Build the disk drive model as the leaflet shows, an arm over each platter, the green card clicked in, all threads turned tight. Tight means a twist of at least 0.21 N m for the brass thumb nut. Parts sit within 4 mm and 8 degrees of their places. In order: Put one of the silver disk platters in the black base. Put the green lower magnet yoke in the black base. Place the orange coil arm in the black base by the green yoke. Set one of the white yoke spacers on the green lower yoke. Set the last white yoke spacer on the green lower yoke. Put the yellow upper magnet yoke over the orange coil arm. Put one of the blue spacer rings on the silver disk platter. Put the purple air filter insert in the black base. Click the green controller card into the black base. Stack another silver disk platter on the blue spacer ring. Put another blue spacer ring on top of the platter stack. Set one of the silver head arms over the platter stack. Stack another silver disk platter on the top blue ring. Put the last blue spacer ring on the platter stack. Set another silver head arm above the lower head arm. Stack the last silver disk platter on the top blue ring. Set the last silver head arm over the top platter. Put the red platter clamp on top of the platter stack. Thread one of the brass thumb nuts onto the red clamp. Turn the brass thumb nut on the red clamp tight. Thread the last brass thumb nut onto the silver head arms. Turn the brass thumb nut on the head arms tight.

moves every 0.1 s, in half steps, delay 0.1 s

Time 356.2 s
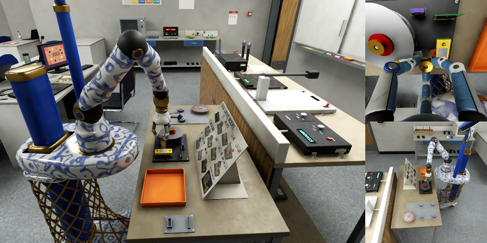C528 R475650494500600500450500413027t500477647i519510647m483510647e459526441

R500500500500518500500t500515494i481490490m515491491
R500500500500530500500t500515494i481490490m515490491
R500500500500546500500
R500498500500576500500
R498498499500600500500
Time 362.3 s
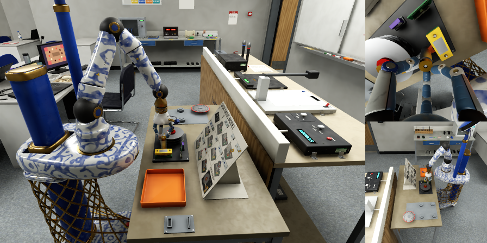C528 R475650494500600500419500441032t500472647i509520643m481512646e431519488

R500498500498402499500i518496504
R498498499500404500500i508496502m498501501
R500498500500438500500i501497501
R500500500i498498500
hold
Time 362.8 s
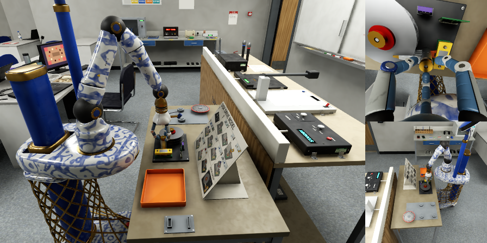C528 R475650494500600500469500405038t500473647i524514647m477513647e433518484

hold
Rt500504500i497498500m503498500
R500500500500504500500t500506500i496497500m505497500
Rt500506500i496497500
R500500500500504500500t500506500i495497500m505497500
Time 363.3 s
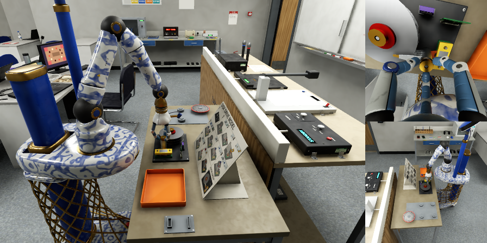C528 R475650494500600500467500405028t500479647i520511647m481511647e433518484

Rt500506500i495497500m505497500
R500500500500502500500t500501500i500500499m505497500
R500500500500504500500t500505497i494496497m505497497
R500500500500506500500t500512494i485491492m514492492
R501500498500510500500t500515493i481489491m516490490
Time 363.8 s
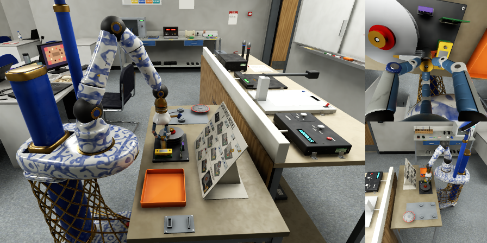C528 R475650494500600500465500407024t500480647i518510647m484510647e433518484

R501498498500514500500i482490491
R500498500500520500500i483491491
R500498500500528500500t500516493i481490490m517488490
R501498498502544501500t500518491i478489488m518486488
R501498498502554501500t500519490i476489486m520484486
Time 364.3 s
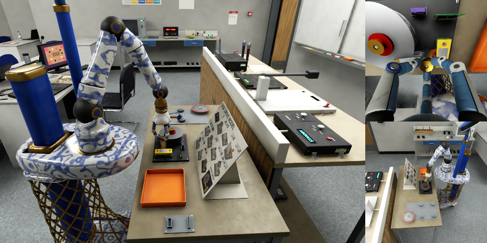C528 R475650494500600500444500417023t500481647i519508647m485511646e432518485

R501498498500540500500i475491486m519483487
Ri473492486m518483487
Ri472494486m516483488
hold
Rt500514493i480492490m513489491
Rt500505498i492498497m505496497
R501496496t500499500i501500500m500501500
Rt500499500i501501500m499501500
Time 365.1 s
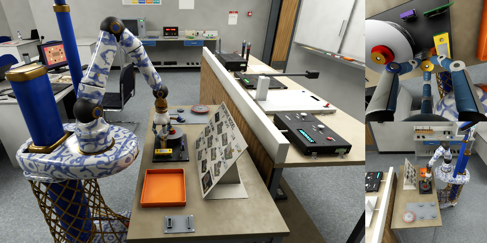C528 R475650494500600500431500427026t500479647i522506647m485512646e432519487

R501494496t500499500i501501500m499501500
R500490497t500499500i502502500m499500500
R498486499t500496499i504504500m495502499
R500474500t500494499i503505500m492502500
R500460500i501505500m493501500
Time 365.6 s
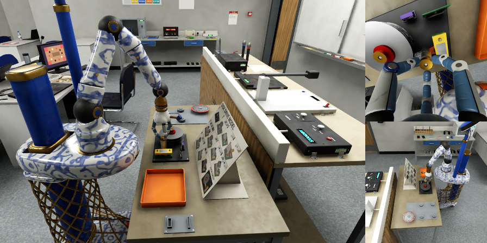C528 R475647494500600500431500428035t500475646i525510647m480514646e429517485

R500438500t500498500
R498420499i499502500
R498416499
R501424498
R501448498
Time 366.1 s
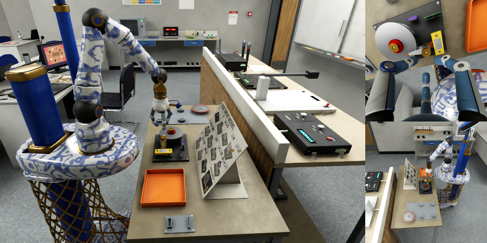C528 R475626494501600501431501428039t500473646i524513647m476514646e419510472

R502466501
R502484501
hold
hold
hold
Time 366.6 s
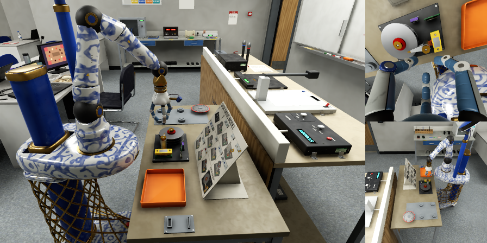C528 R475624494500600500431500428039t500473646i524513647m476514646e417509469

hold
hold
hold
hold
hold
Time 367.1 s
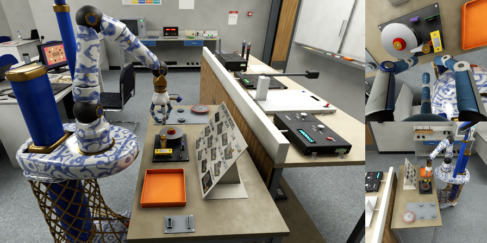C528 R475624494500600500431500428039t500473646i524513647m476514646e417509469

hold
hold
hold
hold
hold
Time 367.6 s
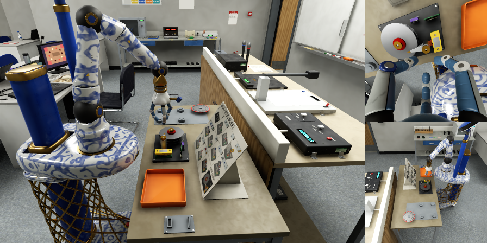C528 R475624494500600500431500428039t500473646i524513647m476514646e417509469

done
